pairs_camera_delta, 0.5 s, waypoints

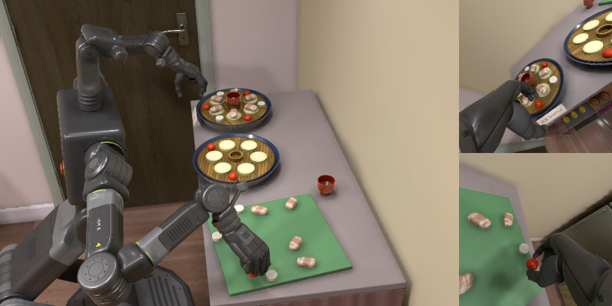R 61 290 1327, 5 81 58, 82 30 -49, 13, tips 15 27 124, 15 67 125, 6 43 71, -9 40 63, -21 39 57. L -142 -220 1948, 5 81 58, -100 7 -2, 62, tips 15 -8 124, 24 -85 126, 6 -86 126, -10 -40 66, -22 -39 60. Base. Camera 1063, -5 -81 -58

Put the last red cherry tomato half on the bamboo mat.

R: position x=+3 y=-34 z=+13 rotation rx=+0.1 ry=+1.3 rz=+0.9 grip=-3 thumb thumb_x=+0 thumb_y=+2 thumb_z=-1 index index_x=+0 index_y=-2 index_z=+0 middle middle_x=+0 middle_y=+0 middle_z=+0 ring ring_x=+0 ring_y=+0 ring_z=+0 little little_x=+0 little_y=+0 little_z=+1 | L: position x=+0 y=+0 z=+0 grip=+1 thumb thumb_x=+0 thumb_y=+1 thumb_z=+0 index index_x=+0 index_y=+0 index_z=+0 middle middle_x=+0 middle_y=+0 middle_z=+0 ring ring_x=+0 ring_y=+0 ring_z=+0 little little_x=+0 little_y=+0 little_z=+0 | base forward=+0 left=+0 turn_left=+0.0
